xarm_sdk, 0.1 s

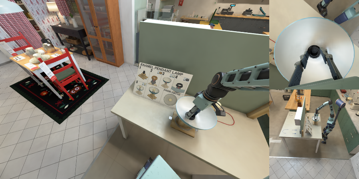R 424 153 149, 1 1 -100, -95 32 0, 50. Base. Head 48 47. Camera -27 194 670, 46 51 -73, 74 -67 0
arm.set_servo_cartesian([423.9, 153.0, 148.6, -179.8, 0.7, -108.5])
arm.set_gripper_position(305)
base.move(0.0, 0.0, 0.0)
head.move(48.0, 47.1)

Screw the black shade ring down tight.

arm.set_servo_cartesian([424.0, 154.4, 147.7, -180.4, 0.4, -117.5])
arm.set_gripper_position(234)
base.move(-0.2, 0.1, 0.0)
head.move(47.9, 47.1)
